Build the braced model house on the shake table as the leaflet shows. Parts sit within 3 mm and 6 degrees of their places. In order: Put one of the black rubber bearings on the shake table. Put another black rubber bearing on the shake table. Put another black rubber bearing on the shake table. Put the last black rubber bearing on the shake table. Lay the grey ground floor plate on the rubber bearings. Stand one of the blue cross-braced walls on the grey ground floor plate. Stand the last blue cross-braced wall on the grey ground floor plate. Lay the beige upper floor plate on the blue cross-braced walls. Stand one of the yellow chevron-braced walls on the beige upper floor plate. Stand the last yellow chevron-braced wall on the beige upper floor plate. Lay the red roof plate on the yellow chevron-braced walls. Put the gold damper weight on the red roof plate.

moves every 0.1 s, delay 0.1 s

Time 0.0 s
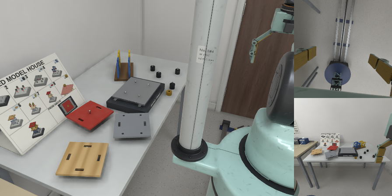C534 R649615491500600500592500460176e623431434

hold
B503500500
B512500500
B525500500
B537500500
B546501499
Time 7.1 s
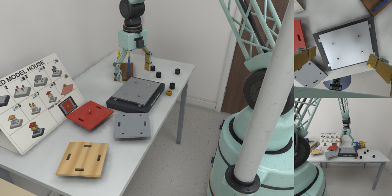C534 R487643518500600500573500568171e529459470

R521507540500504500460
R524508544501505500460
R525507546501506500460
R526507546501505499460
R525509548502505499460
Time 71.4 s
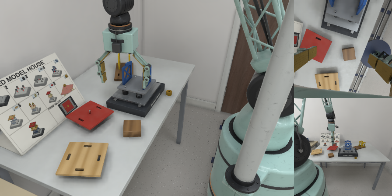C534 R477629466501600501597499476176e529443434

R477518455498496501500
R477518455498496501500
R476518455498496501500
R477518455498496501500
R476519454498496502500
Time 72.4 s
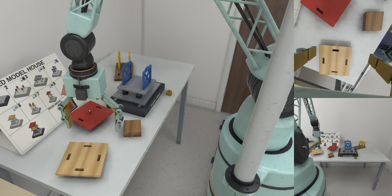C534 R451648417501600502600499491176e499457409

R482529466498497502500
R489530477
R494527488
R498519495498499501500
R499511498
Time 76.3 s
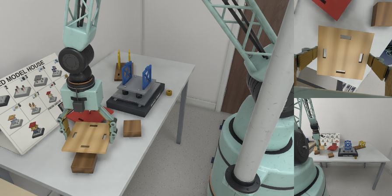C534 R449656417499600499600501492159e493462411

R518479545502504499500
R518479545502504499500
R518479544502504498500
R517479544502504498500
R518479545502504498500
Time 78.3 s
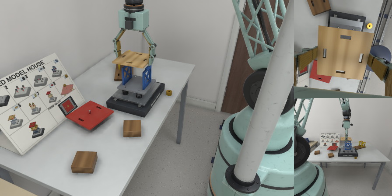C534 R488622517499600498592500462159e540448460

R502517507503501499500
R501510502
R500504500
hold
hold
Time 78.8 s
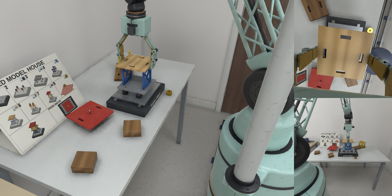C534 R490629521500600500592500460159e538452465

R500500501
R500503501
R500505500
R500505500
R500504500
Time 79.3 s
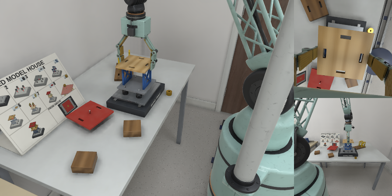C534 R490630522500600500592500460159e537452466

R500504500
R500504499
R500504499
R500505500
hold
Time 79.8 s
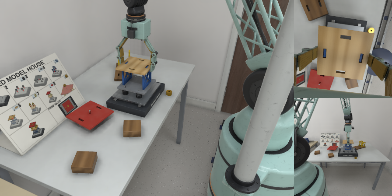C534 R490633521500600500592500460159e536453467

hold
hold
R500501500500500499517
R500501500
hold
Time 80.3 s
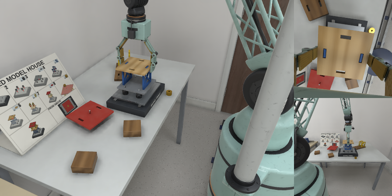C534 R490633521499600501592501460162e536454467

hold
hold
hold
R500490500
R500478501500500500460
R500465505500499500460
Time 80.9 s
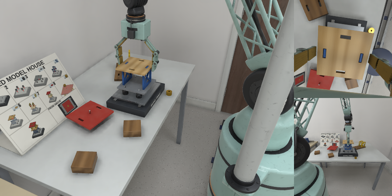C534 R490632522500600500592500460176e536453467

R498460512499498500460
R495468526499496500460
R492480540499495500460
R490493549499494499460
R491498553500493499460
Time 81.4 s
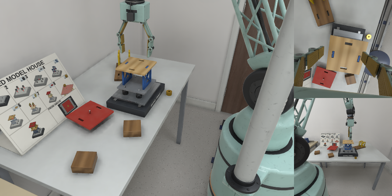C534 R488615532500600500594500466127e542450465

R490503554501492500460
R491506554502492501460
R491510552502493501460
R491515552502493501464
R491518552502493500500
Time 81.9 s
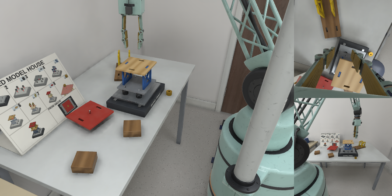C534 R483615558500600498598499478062e537463483

R491518551502493501500
R490518551503493501500
R491519551503493501500
R490519551503493501500
R491519551503493501500
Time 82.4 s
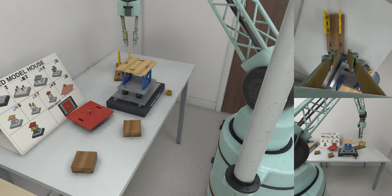C534 R478625588501600498600499493033e531483502

R492521549503493501500
R492523544503494501500
R494525532502496501500
R496524520502497501500
R498518511
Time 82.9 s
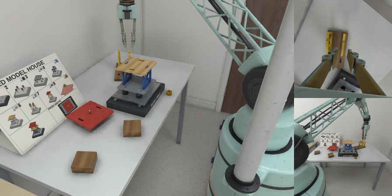C534 R474636612501600497600499504033e527507519

R499511505
hold
R500502500502500501500
hold
R499500500
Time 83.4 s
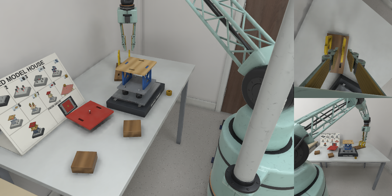C534 R473641615500600499600500505033e526510521

hold
R500500500
R501503500
R501511499
R501518499500501500500
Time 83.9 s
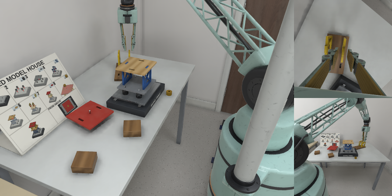C534 R473642615500600500600500505033e526510520

R501521500
R500521500
R500518500
R500513500
R500508500
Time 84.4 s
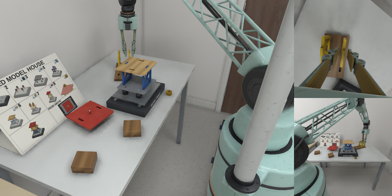C534 R473651615500600500600500505033e525515523

R500505500
hold
hold
R500500500500500500467
hold
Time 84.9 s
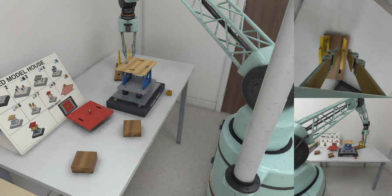C534 R473655615500600500600500505033e525516523

hold
hold
hold
hold
hold
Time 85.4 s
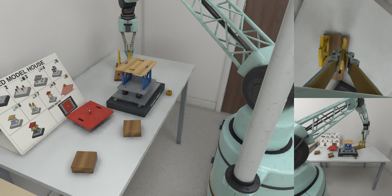C534 R473655615500600500600500505007e525516523

hold
R500490499
R500479497500499500500
R503467491500496500500
R505462483500493500500
R508461472499489499500
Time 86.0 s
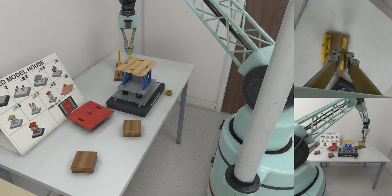C534 R474647613499600501600500507006e526509520

R509465465499486499500
R510469461498485499500
R511469460498484499500
R511469460497484498500
R511469459497484498500
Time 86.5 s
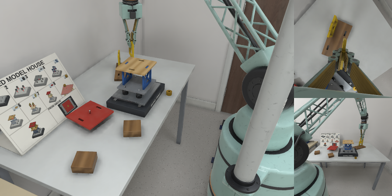C534 R479628594499600503594501533006e532484504

R510469459497484498500
R511470460497484499500
R511470461497484499500
R511470460498484499500
R510469459498484498500
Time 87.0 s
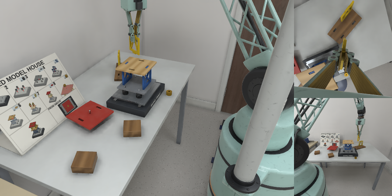C534 R485611572499600502580500560006e540464486

R510471459498483498500
R511477458497483498500
R512484457497483499500
R511493457497483499500
R510502459498484499500
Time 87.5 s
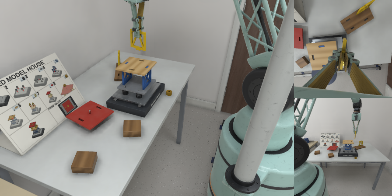C534 R492597549499600502557499582006e548448466

R507512471498488499500
R505517482498492499500
R502515492
R501509496
R500504499499499500500
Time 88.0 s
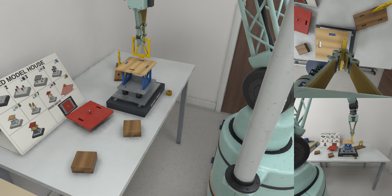C534 R495603535500600501540499592006e550444460

R500501500
hold
hold
hold
R500502500
R500505500
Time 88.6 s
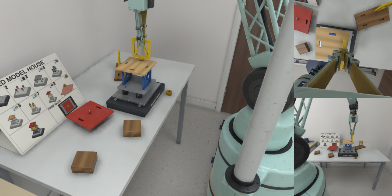C534 R495604535500600500539500592006e550445461

R500506500
R500505500
R500504499
R500504500
R500504500
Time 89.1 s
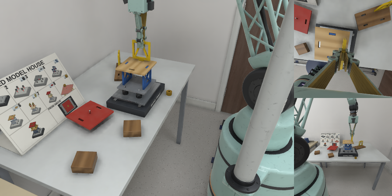C534 R495606535500600500539500592006e549446462

R500504500
R500503500
hold
hold
R500501500500500500527
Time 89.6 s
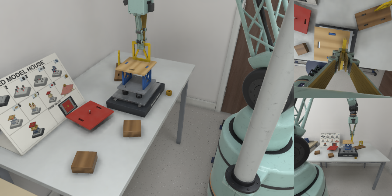C534 R496608535500600500539500592006e548446462

hold
hold
hold
hold
hold
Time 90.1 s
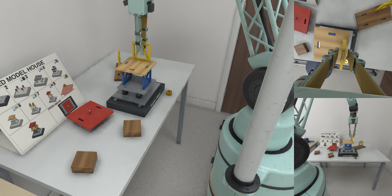C534 R496608535500600500539500592034e548446463

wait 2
R500489500
R500478500
R499465501
R497460505500502500500
R493465515500506499500
